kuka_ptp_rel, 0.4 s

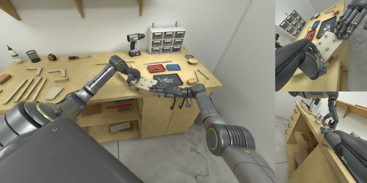R joints 64 -14 22 63 -67 -87, 682 244 911, -4 38 -92, -9 92 38, 27, tips 66 123 89, 30 164 123, 5 172 131, -20 166 123, -47 145 104. L joints 20 44 100 44 -80 6, 651 469 962, 0 0 -100, -99 14 0, 9, tips 21 -37 128, 21 -75 130, 7 -52 88, -12 -49 77, -25 -47 70. Torso joints 812. Camera 122 52 1545, 58 42 -70, 59 -81 0

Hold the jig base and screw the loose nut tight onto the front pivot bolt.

R: PTP_REL {A1 -0.03, A2 0.00, A3 0.06, A4 -0.03, A5 -0.02, A6 0.03}
R: GRIP(12.6)
R: SET_middle({middle_x 0.4, middle_y -1.1, middle_z 0.0})
L: PTP_REL {A1 3.13, A2 -10.02, A3 3.62, A4 -29.00, A5 -18.40, A6 29.45}
L: GRIP(9.0)
L: SET_ring({ring_x 0.0, ring_y 0.9, ring_z 1.4})
L: SET_little({little_x -0.3, little_y 1.0, little_z 1.0})
